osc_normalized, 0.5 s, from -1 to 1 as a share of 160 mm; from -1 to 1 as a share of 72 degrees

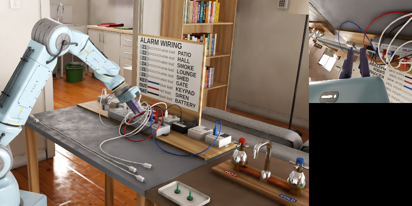R 514 -308 922, 10 -60 -79, 52 71 -47, 17. Base. Camera -759 -726 1344, 93 25 -28, 27 -96 4

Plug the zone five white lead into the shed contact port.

[-0.516, -0.289, -0.095, 0.077, -0.227, -0.466, 0.53, 0.000, 0.000, 0.000]
